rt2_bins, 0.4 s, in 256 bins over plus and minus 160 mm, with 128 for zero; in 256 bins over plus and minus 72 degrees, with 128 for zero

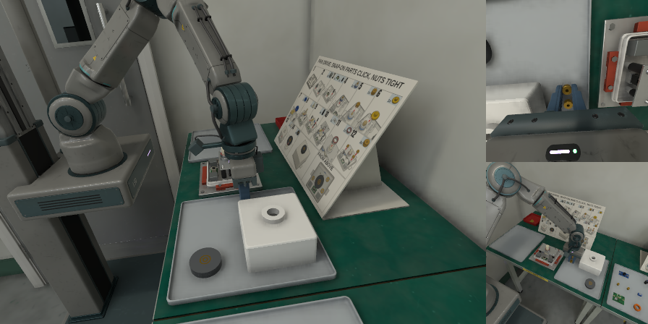R 474 -264 19, 0 -1 -100, -1 100 -1, 17. Base. Camera 447 -750 376, 6 88 -47, 99 -11 -9

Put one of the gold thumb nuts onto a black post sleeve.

0 127 131 146 128 128 134 255 128 128 128
